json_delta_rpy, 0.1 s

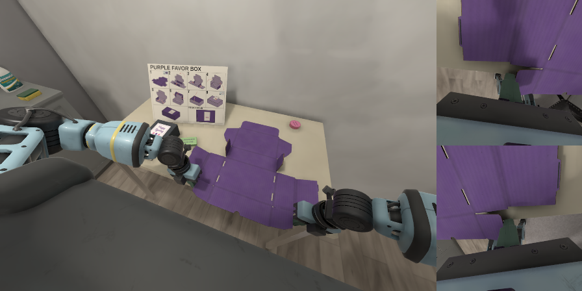R 371 -181 16, 1 23 -97, 1 -97 -23, 0. L 375 210 17, 0 -22 -98, -1 -98 22, 0. Base. Head 20 50. Camera 165 27 572, 60 22 -77, 34 -94 0

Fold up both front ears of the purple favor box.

{"right": {"position": {"x": -0.6, "y": 4.4, "z": 7.3}, "rotation": {"roll": 4.5, "pitch": -0.1, "yaw": -0.3}}, "left": {"position": {"x": 0.1, "y": -3.7, "z": 6.3}, "rotation": {"roll": -4.5, "pitch": 0.2, "yaw": -0.4}}}
